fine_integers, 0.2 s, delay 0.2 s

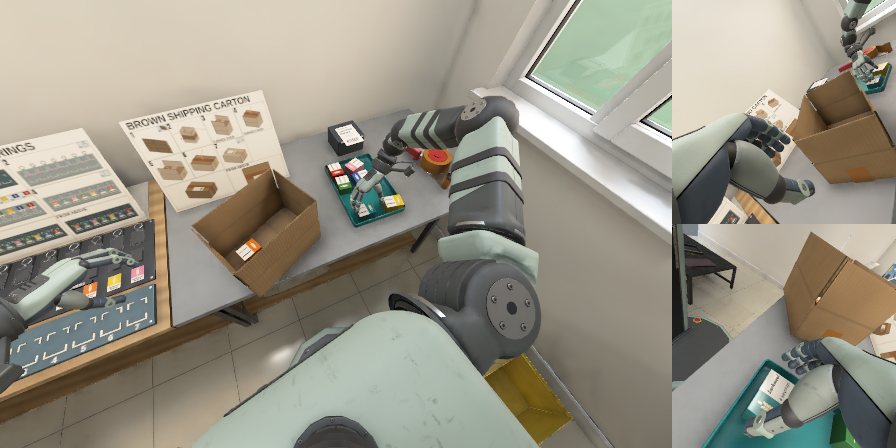R 420 -362 69, -36 7 -93, 19 98 0, 76, tips 13 -5 104, 18 84 105, 3 83 105, -11 84 103. L 414 215 271, 6 -41 -91, -70 63 -34, 48, tips 12 -9 105, 17 -69 105, 4 -69 105, -10 -71 102. Base. Head -32 58. Camera 111 -36 663, 44 -28 -85, -54 -84 0
41969,-36203,6930,-2695,-27597,-455,7616,1286,-506,10427,1772,8398,10535,323,8342,10512,-1077,8401,10254,41448,21506,27076,11402,-27483,6305,4817,1215,-864,10469,1749,-6948,10519,356,-6935,10510,-1018,-7062,10173,0,0,0,-5656,10198

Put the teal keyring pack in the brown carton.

41325,-36094,3405,-2510,-27590,-417,7759,1291,-598,10429,1767,8463,10537,325,8448,10508,-1074,8547,10247,41445,21494,27057,11405,-27482,6300,4852,1225,-839,10469,1752,-6963,10520,359,-6949,10513,-1021,-7106,10174,9,-4,4,-5651,10197
